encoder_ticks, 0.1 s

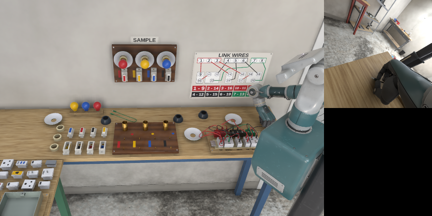R joints 50 70 -74 79 -87 107 15, 335 -455 850, -9 3 -100, -99 12 10, 0, tips 18 37 105, 19 53 107, 6 43 73, -10 40 65, -21 39 59. Torso joints 752. Base. Camera -172 774 1916, 59 -52 -63, -64 -77 3
2614,2846,1207,2944,1055,3262,2213,0,18,37,105,19,53,107,6,43,73,-10,40,65,-21,39,59,752,0,0,2048

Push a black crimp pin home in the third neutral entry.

2614,2848,1208,2946,1055,3264,2214,0,22,62,87,25,30,88,6,43,70,-10,40,63,-20,39,56,752,0,0,2048
